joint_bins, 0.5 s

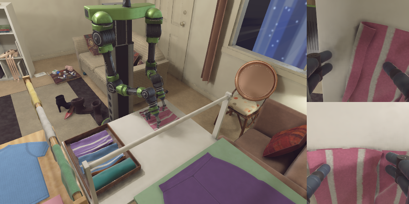R joints -16 8 102 -7 -71 -168, 557 -79 28, -2 0 -100, -100 -6 2, 92, tips 0 -55 145, 12 53 147, -12 53 147. L joints -30 -7 119 -20 -78 -152, 428 83 26, -2 0 -100, 100 1 -2, 84, tips 0 51 146, 12 -50 147, -12 -50 147. Torso joints 551. Base. Camera 1385 -756 1004, -63 51 -59, 60 80 5

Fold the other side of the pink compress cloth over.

125 125 139 124 120 133 160 128 136 128 128 123 128 128 123 128 129 129 134 130 122 125 146 128 121 128 128 133 128 128 133 128 128 128 128 128
